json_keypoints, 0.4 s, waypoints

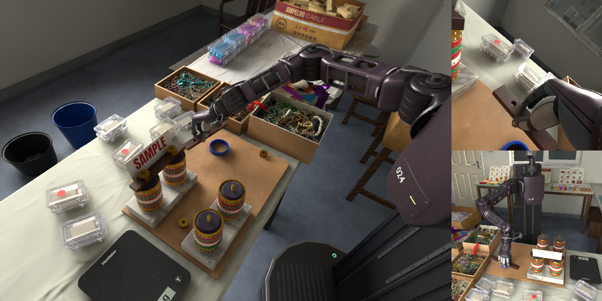R 580 -296 79, 4 8 -100, 89 -46 0, 25, tips 17 24 106, 17 57 107, 3 65 105, -10 50 101, -23 68 92. Base. Camera 497 326 693, -1 -68 -73, -99 -7 8
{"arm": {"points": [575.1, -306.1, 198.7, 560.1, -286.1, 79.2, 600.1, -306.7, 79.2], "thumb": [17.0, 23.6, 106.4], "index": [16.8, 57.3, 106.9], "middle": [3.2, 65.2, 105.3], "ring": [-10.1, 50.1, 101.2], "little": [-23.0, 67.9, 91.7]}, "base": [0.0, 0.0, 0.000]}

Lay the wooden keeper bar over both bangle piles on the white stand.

{"arm": {"points": [551.3, -206.5, 322.3, 542.4, -190.3, 202.8, 569.3, -203.8, 202.8], "thumb": [14.6, 51.6, 96.4], "index": [16.9, 42.3, 102.9], "middle": [3.2, 65.5, 105.2], "ring": [-9.1, 40.2, 96.6], "little": [-23.5, 68.1, 92.2]}, "base": [0.0, 0.1, 0.000]}
